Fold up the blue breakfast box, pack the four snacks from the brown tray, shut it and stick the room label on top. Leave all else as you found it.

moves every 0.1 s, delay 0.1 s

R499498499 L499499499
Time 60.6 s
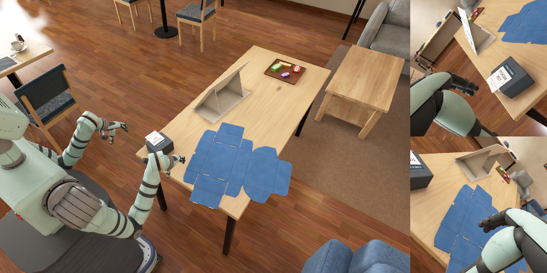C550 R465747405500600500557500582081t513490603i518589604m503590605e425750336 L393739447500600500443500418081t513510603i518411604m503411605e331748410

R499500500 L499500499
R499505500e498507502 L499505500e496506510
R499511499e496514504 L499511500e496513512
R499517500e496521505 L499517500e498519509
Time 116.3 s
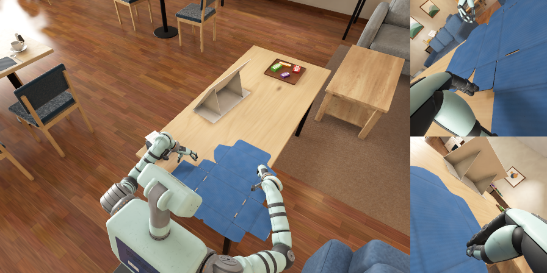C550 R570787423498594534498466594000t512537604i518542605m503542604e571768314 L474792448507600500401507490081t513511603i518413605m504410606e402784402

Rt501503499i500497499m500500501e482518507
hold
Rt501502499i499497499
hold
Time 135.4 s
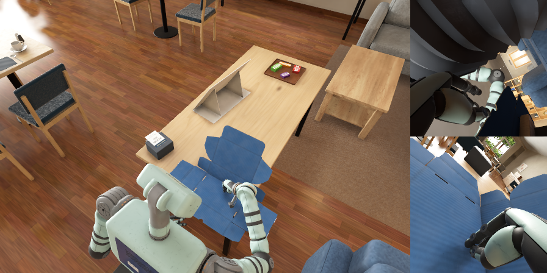C550 R526796403491599514446483583000t511538601i521541605m503541605e557783312 L472809371598506517482542589010t513462604i517421607m504459605e383793330

Lt500498499i500495499m500501499
Rt497500501 Lt501487494i500503500m500505497
Ri500499500 Lt502478488i500511501m501508495
Ri499499500 Lt502477487i500515502m501508495
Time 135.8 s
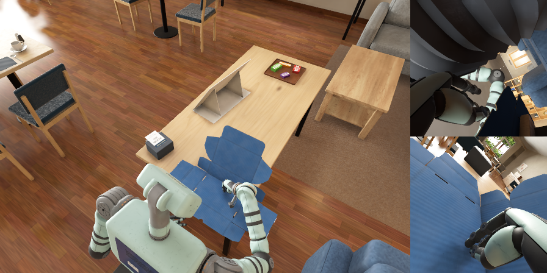C550 R526796403491599514446483583000t511538601i521541605m503541605e557783312 L472809371598506517482542589002t514456601i517422607m503461604e383793330

Lt501487492m500505497
Lt499500501i500499500m499501500
Lt498512507i500491499m500496503
Ri499498499 Lt497518509i500485498m499494504
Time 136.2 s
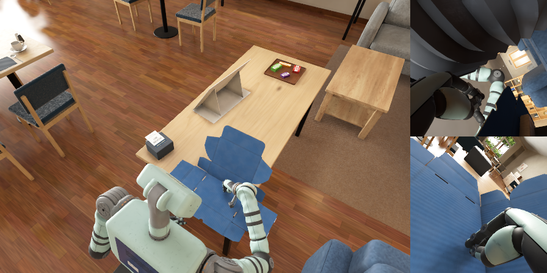C550 R526796403491599514446483583000t510538602i520541605m503542606e557783312 L472809371598506517482542589000t516444595i517430609m504466601e383793330

Lt498509505i500491499m500497502
Rt498499499m500500499 Lt500493496i500505500m500502498
Lt502485491i500512501m501505497
Lt498510504i500492498m500496502
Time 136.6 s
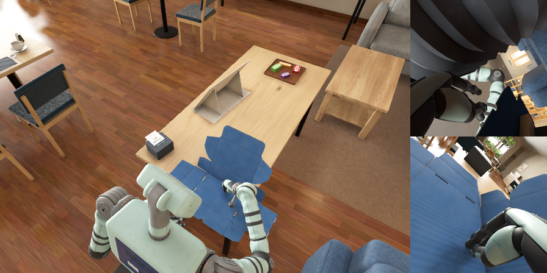C550 R526796403491599514446483583000t510538601i520540605m503542605e557783312 L472809371598506517482542589000t515450599i517425608m504463603e383793330

Rt498499500i499499500 Li500492498
hold
Li500500499
Ri499498499 Li500502499
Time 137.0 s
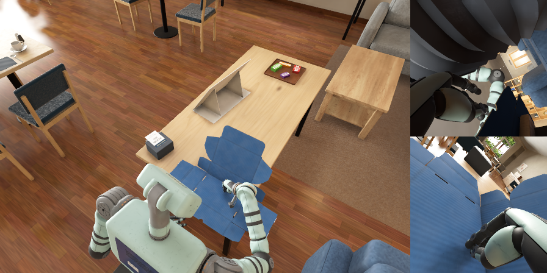C550 R526796403491599514446483583000t510538601i519540605m503542605e557783312 L472809371598506517482542589006t514459604i517420606m504461604e383793330

hold
Li500503500
Li500505500
hold
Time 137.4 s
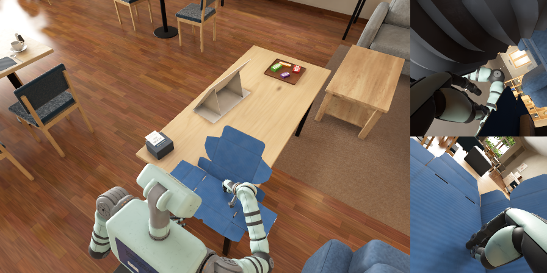C550 R526796403491599514446483583000t510538601i519540605m503542605e557783312 L472809371598506517482542589004t514460604i517425605m504460604e383793330

Li500504500
Li500505500
Li500505500
Li500505500
Li500505500
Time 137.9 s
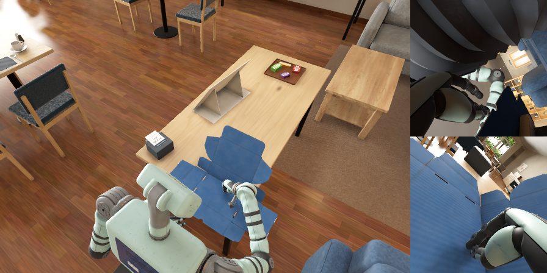C550 R526796403491599514446483583000t510538601i519540605m503542605e557783312 L472809371598506517482542589001t514460604i517432605m504460604e383793330

R500500499 L504499501i500505500
R499503500 L511499503i500505500
R498506500500499500500 L517499505i500505500
R498506500 L519499506500499500500i500505500e508507513
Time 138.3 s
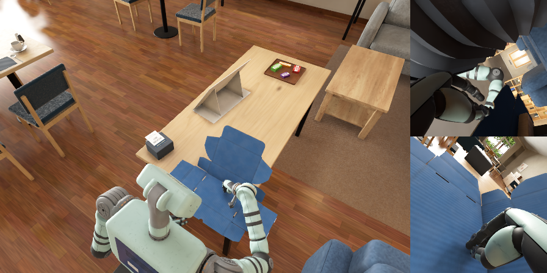C550 R526798403491599514446483582000t510538601i519540605m503542605e556784312 L476809373598505517482542589000t514460604i517438605m504460604e387795332

R498506500 L518499506i500505500e505506515
R498506500 L517499506i500505500e509506512
R498508499 L514493505i500505500e505504510
R498508499m500501501 L507481502498499502500i500506500e491499510
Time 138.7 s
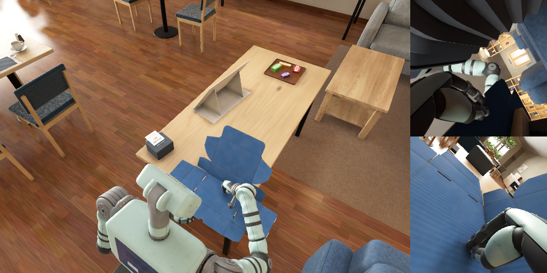C550 R525799404491598515446482582000t510537601i519539604m503541604e555785312 L484807375598506518481543588000t514460604i517445605m504460604e389797338

L502472501496499504500i500506500e485496508
L501469503494499505500i500506500
Rt499499500m500502502 L504469506493499505500i500506500
R499508499499499500500 L507470510493499506500i500506499
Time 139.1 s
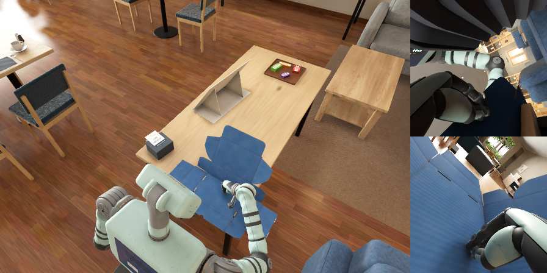C550 R525799404490598515446482582000t510536601i518538604m503541604e555784312 L486795377597516519476549584000t514461604i517451606m504462604e384796342

L509473514492499506500i500507499
L512477518490499507500i500507499
Rt499499499 L514482521490499508500t499497499i500504499m500498501
L515487524490499509500t499497499
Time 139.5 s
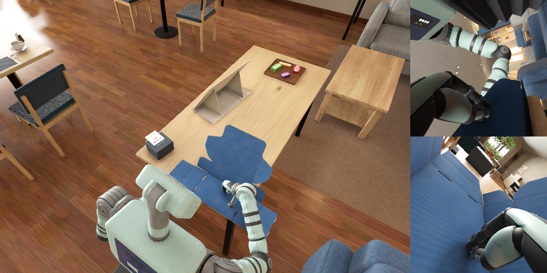C550 R525799404490598515445482582000t510536600i518538604m503541604e555784312 L491787385594531516468557576000t514462604i518454606m504462604e385797355

Rm499503502 L516493525489499510500t499498499
L517499524489499510500t499498499
L515503521490498511500t499497499m500500501
L512506517491498510500
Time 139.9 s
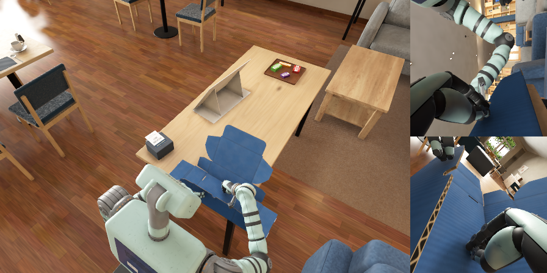C550 R525799404490598515445482582000t510535600i518538604m503540604e555784312 L498787395587548511457562565000t514461604i518453606m504461604e389796371

L509507514493498508500
L507508511494499507500t499497499
L506507508496499506500
hold
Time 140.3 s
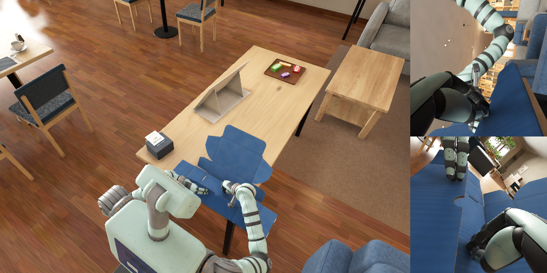C550 R525799404491598515445482582000t510536600i518538604m502541604e555784312 L500790398582557508451563560000t514460604i518453606m504460604e391794378

Rt500499500 Lt499494498i500506498m500501500
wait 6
Rt500500501
Lt499496499i499505498
Lt499498499i499504498
L498499497504501496500t500496498i499506498
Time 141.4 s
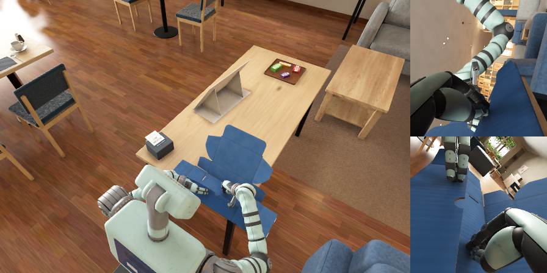C550 R525799404491598515445482582000t510535600i518538604m502541604e555784312 L500790398582557509450563560000t514460604i518452606m504460604e391794378

L492493488508501490500t500495498
L485491481511501488500e492507465
L478493479512502487500
L473498481509503490500
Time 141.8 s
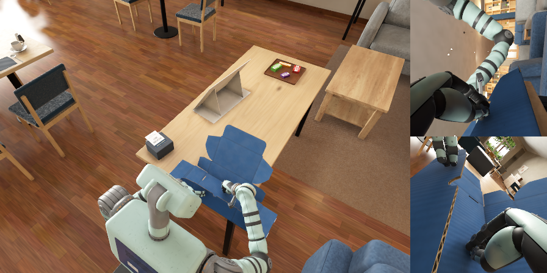C550 R525799404490598515445482582000t510535600i518538604m503541604e555785312 L494787392590540514462561570000t514460604i518453606m504461605e387796365

L469502485504503493500
L467506490497505498500t499497499i499505498m500499500
L465509495491506504500t499498499
L467511503489507508500t499500499i499503498m499498500
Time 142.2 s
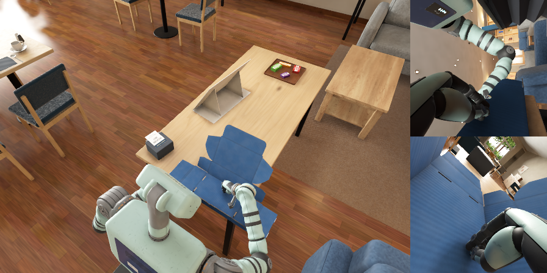C550 R525799404490598515445482582000t510535600i518538604m503541604e555784312 L479789387592539507468564570000t514460604i518453606m504461604e375792359

L472512510491509510500t499499499i500503499
L477513516494511512500
L481514519496511513500m500499501
L482514521497511513500
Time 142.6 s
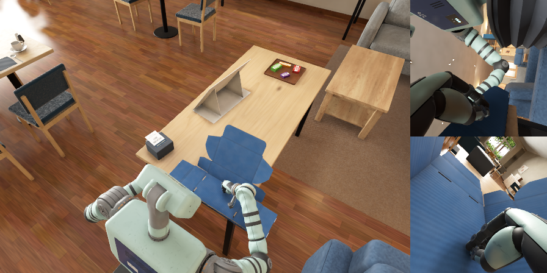C550 R525799404490598515445482582000t510535600i518538604m503541604e555784312 L468796393583554489467565568000t514461604i518452606m503460604e368784372

L482513521497511513500
L492503523498507509500
L506492525499503504500
L515487524
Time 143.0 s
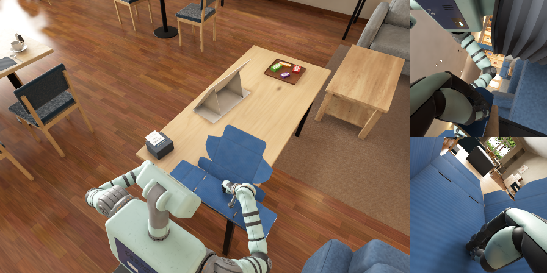C550 R525799404491598515445482582000t510535600i518538604m503541604e555784312 L465797405574564478466563570000t514461604i518453606m503460604e370778387

L519486521
L523486515
L526487508m500499500
L528489499
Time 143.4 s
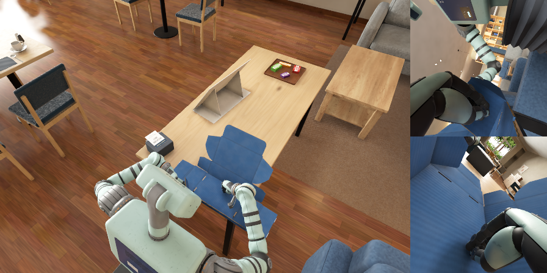C550 R525799404491598515445483582000t510535600i518538604m503541604e555784312 L476792410573564478466563570000t514461604i518453606m504461604e378778396

L528490491
L525492483
L522495478
L518501474
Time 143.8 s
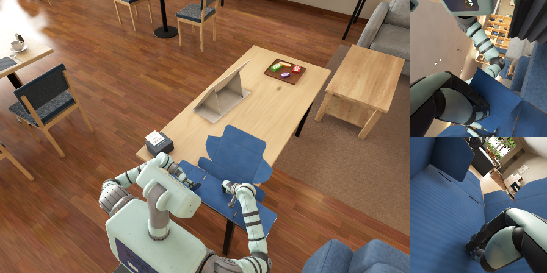C550 R525799404491598515445482582000t510535600i518538604m503541604e555784312 L486790404573564478466563570000t513461604i518453605m504461604e385781397

L513506473
L507505481
Rt500500499 L502501492t499499499
hold
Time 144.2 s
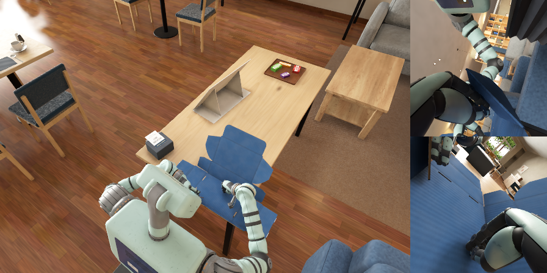C550 R525799404490598515445482582000t510535600i518538604m503541604e555784312 L489791396574564478466563570000t513461604i518453606m504461604e386784393

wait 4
L500500500
hold
hold
L496483510
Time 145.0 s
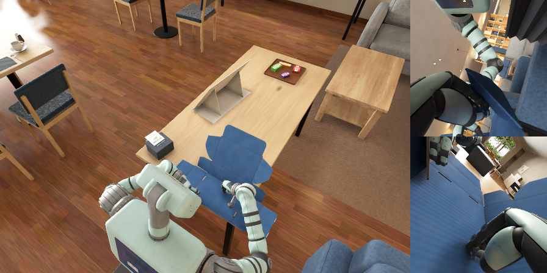C550 R525799404490598515445482582000t510535600i518538604m503541604e555784312 L489792396574564478466563570000t513461603i518453606m504461604e386784393

L492468521
L490470526497498502500
L488479527493495504500
L487487528489493505500
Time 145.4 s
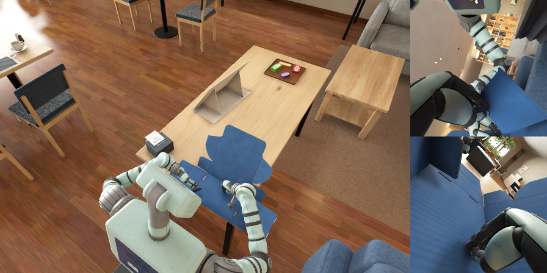C550 R525799404490598515445482582000t510535600i518538604m503541604e555784312 L485781405573565478463564567000t513461603i518453606m504461604e383777401

L486493529487492507500e490485508
L486495529487491507500e490484508
Rt501500500 L486495529487491507500e494491504
L486496529487491508500e498497502
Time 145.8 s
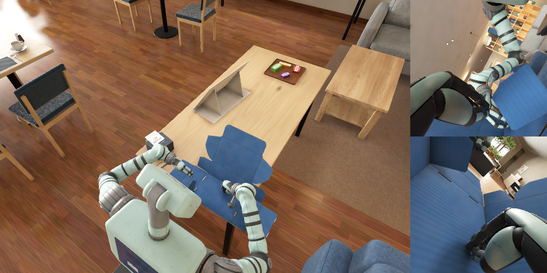C550 R525799404490598515445482582000t510535600i518538604m503541604e555784312 L478778420568568473446571545000t513461603i518453606m504461604e379771403

L488498528488491508500e501499502
L497503528491491510500e507498506
Rt501501501m500502502 L506508529495490513500e510493513
L510510530496490514500
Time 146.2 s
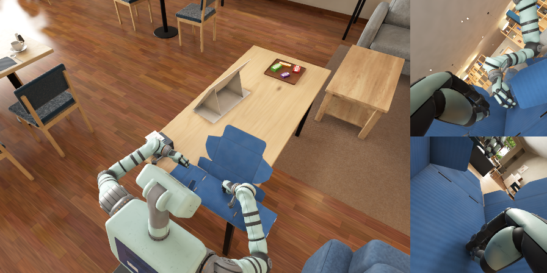C550 R525799404491598515445483582000t510535600i518538604m503540604e555784312 L476779431562573472433568529000t513461603i518453606m504461604e381770406

L510511530496490514500
L510511529497489514500
L510512529497490514500
L513513528496491513500
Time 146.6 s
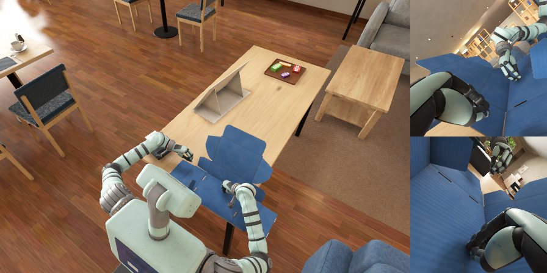C550 R525799404491598515445482582000t510535601i518538604m503541604e555784312 L480786447548584475415551511000t513461603i518453606m504461604e387764414

L517516525496491511500
L525520521496493507500
L531524513496495504500
L529521492498497501500
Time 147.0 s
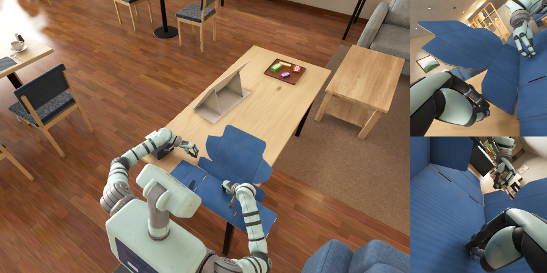C550 R525799404491598515445482582000t510535601i518538604m503541604e555784312 L488793455541587473409542500000t513461603i518453606m504461604e401764419

Rt500500499 L521513472500499499500
L504501468500500498500
L490491473498500497500
L486487474497500496500
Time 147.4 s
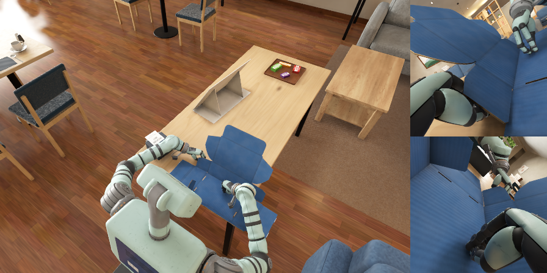C550 R525799404491598515445482582000t510534600i518538604m503541604e555785312 L493797445542586472410543497000t513461603i518453606m504461604e395768414

L489488473497501496500
L496489472498501496500t500494498i500505498m500501500
L504489472t501483493i499512495m500504498e490499496
L514490474499500499500t503474486i498519491m501507496e499498501
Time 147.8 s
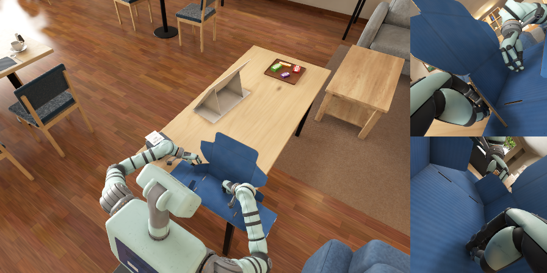C550 R525799404491598515445482582000t510534600i518538604m503540604e555785312 L490792434547583469412548496000t513461603i518454605m504461604e387768411

L521491478e508500504
L526493484i498518491e516501507
L529496489t504481489i498516492m502505497
L531501495t504483490i498513493m502504497
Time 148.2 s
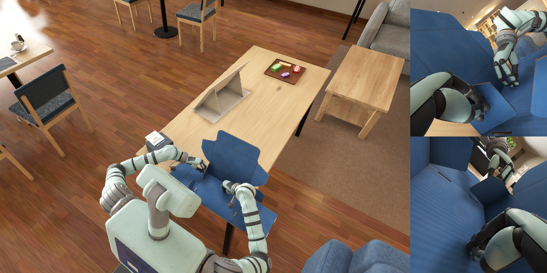C550 R525799404491598515445482582000t510534600i518538604m503540604e555785312 L499789425547582468413548495000t511455601i518458604m503462603e393769413

L529505499t504484491
L518504500t504480488i498515492m500505498
Lt504480489i498514493
Lt503481489i497513493m500502500
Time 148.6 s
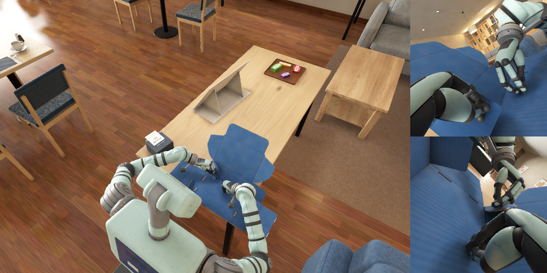C550 R525799404490598515445482582000t510534600i518538604m503540604e555785312 L509791424547582468413548495000t512455601i519458604m504466601e400770414

Lt504481488i498514492m500501500
Lt504480488
Lt503484491i498512494m500500501
Lt501492495i499506498m499496502
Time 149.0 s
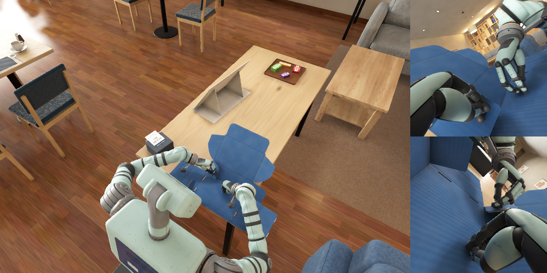C550 R525799404491598515445482582000t510534600i518538604m503540604e555785312 L509791424547582468413549495000t512455602i517458604m504467600e400770414

Rm500501501 Lt500500498i501501500m498494503
Lt501505500i503498502m498492505
Rt501501500 Lt500506501i501497502
Lt499506501
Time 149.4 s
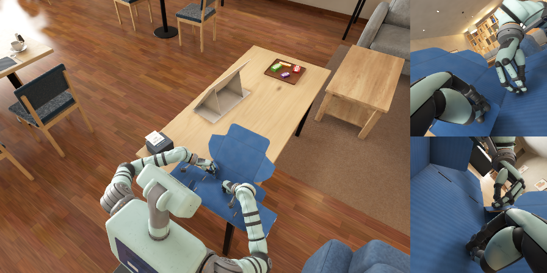C550 R525799404490598515445482582000t510534600i518538604m503540604e555785312 L509791424547582468413549495000t512455600i519456606m504466600e400770414

L497495499t500498499i499505498m498495504
L490486498t501488494i498511494m499498502
L484479498t503481489i498516491m499500501
L482477498i498513492
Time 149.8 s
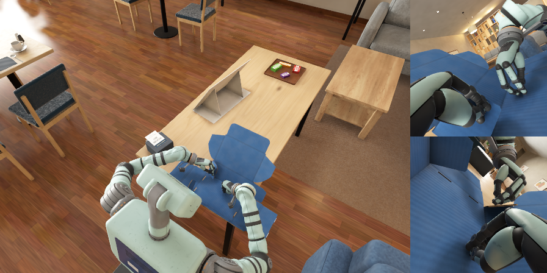C550 R525799404490598515445482582000t510534600i518538604m503540604e555785312 L506787424547582468413549495000t512454599i519460604m504466601e395767415

R502504497 L482478498500501499500t503488493i498509495m500499500
R506498493 L481479498503502498500t505487494i501508496m499498501
R512487489 L481480498506503497500t504492496i502504499m499496502
R518471484e517490492 L482481498507503497500t503500500i503499503m498494504
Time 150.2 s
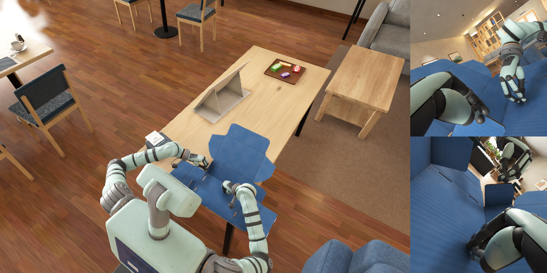C550 R527798402491599514445483582000t510535600i519539604m503542605e558783310 L497778424549582471414551498000t510452599i515462602m504467599e387762415

R521466479502499501500i500499500m500499500 L489486495507503499500t501508502i504494504m498491504
R523471476505495502500t500492502i500502501 L500493491507503504500
R525478474509491503500 L509498488506502507500
R526484472511489504500e508500469 L513500486506502508500t498506502
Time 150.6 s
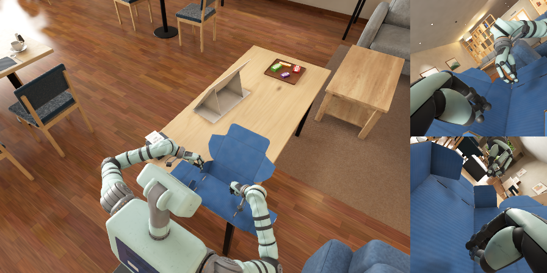C550 R537784392487597522440475576000t510530601i519540605m503541605e566779301 L495773421545587479412547508000t512454599i520457606m504465600e386757417

R526486472512488505500t501497501e503502470 L513499486506502509500t498506502
R526486472513488505500t501498501e503501473 L511499486506502509500i501499500
R526487472513488505500t501499501e503499475 L510499487506502509500t497506501
R525487472512487505500t501500500i499497499m501499500e503498479 L511499487507502508500i501498500
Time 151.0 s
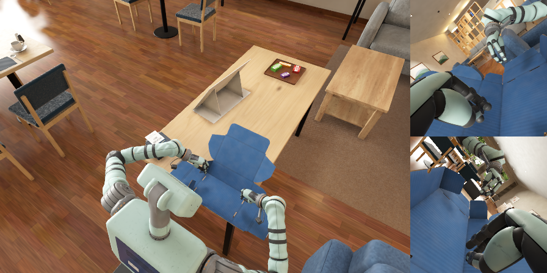C550 R547779381477591535431460560002t511527602i519541605m503541605e567780288 L499774416533593485408535514000t512454598i520457606m504465600e393752422

R522489470512488504500t502511497i498490496m501496498e501498481 L512499487507502508500t497506502
R516495467513489503500t501501501i500501500m500501500e496502477 L511500486506502509500
R508502462514489503500m500502501e490507473 L510502487505502508500t496506503
R499508456514490502500t501500502e482511467 L510509489504501505500i501497501
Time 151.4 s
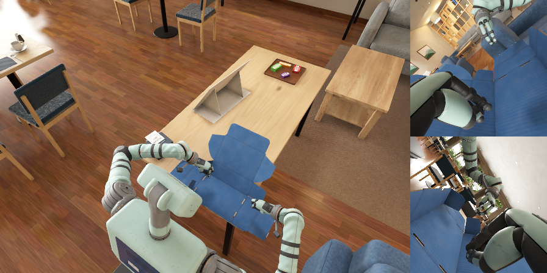C550 R555776366464580548424445535000t512528603i518538604m503541604e565781277 L505775410519598495404520520000t512454598i521458606m504466599e403749426

R494512454514491502500t501502501 L509517491t496507503
R493514454514491502500t501503500 L507522493i502497501
R490517457512491501500t501504500 L507525494500500500500t496507502
R485521465509493501500t501504500i500503501 L507526494
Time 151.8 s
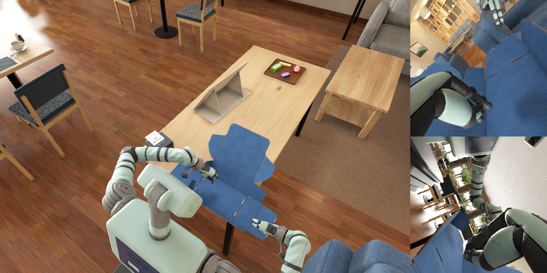C550 R552782346456568559422438513000t512530604i518538604m504542605e554785260 L509785407517598496404518521000t512454598i522456606m504465599e407755425

R479526474506496501500t501504501i500503501 L507525494
R474532482t501505500 L507525495
R476528489t500506500e473511494 L505520495i500499500
R487512495t501504499i500499500m500499500e487506500 L502509497
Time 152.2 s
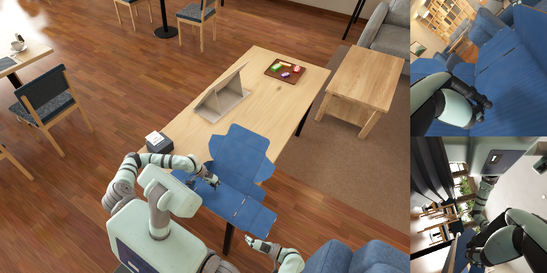C550 R543794338454564561423437507000t512532605i518541605m504542605e541789253 L512795405517598496404518521000t513454598i522455606m504465599e410762422

R496502499500499500500t501504498m500499499
Rt501503499
Rt501504498i499497499 Lm499493504
hold
